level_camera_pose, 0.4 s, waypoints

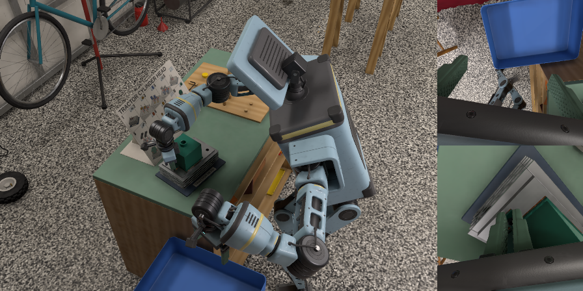R -236 1298 1204, 8 99 9, -26 -7 96, 9. L -63 1141 714, 0 100 0, -66 0 75, 110. Base. Camera 1399, -3 70 71, 100 4 0
R441825551508599509474493596009 L484785429500600500434500575110 B500500500

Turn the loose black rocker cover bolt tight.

R441825550508599509424500565024 L484785428500600500434500575110
